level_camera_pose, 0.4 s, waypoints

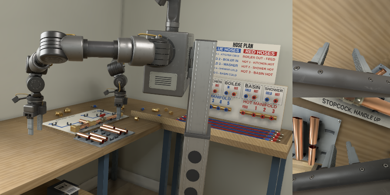R -127 485 1727, 0 100 0, 3 0 100, 26. L -459 450 1294, 0 100 0, 19 0 98, 60. Base. Camera 542, 1 20 98, 100 -7 0
R468621682500600500503500600026 L385612574500600500519500598060 B500500500

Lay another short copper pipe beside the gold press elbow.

R469621658500600500552500585026
